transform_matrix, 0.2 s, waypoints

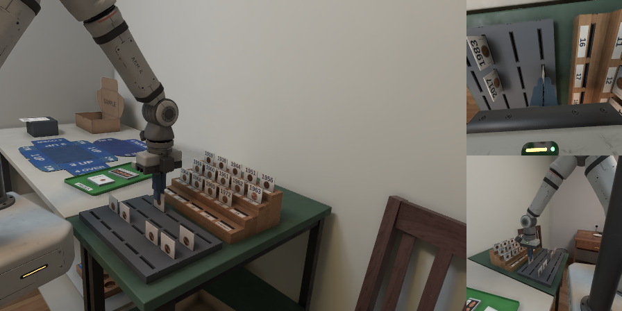R 157 443 881, 0 -1 -100, 22 98 -1, 0. Base. Camera 733 -133 1238, -50 82 -28, 84 54 8
matrix: -0.975 0.222 -0.001 0.157 0.222 0.975 -0.007 0.443 -0.001 -0.007 -1.000 0.881; gripper: 0.000
base: 0.000 0.000 0.000

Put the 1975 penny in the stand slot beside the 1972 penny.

matrix: -0.930 0.368 0.003 0.167 0.368 0.930 -0.006 0.447 -0.005 -0.004 -1.000 0.913
base: 0.000 0.000 0.001
